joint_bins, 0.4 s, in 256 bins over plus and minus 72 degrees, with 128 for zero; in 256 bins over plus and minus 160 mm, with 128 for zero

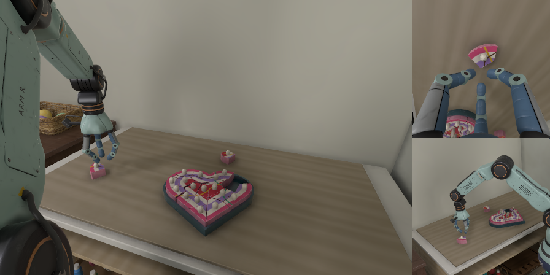R joints 40 29 88 8 55 37, 399 -351 82, -1 0 -100, 14 -99 0, 25, tips 0 -21 147, 18 10 146, -18 10 146. Torso joints 163. Base. Camera -280 -14 452, 55 -73 -40, -79 -61 2

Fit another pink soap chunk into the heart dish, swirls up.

123 131 125 127 127 124 45 128 128 128 128 128 128 128 128 128 128 128 128 128
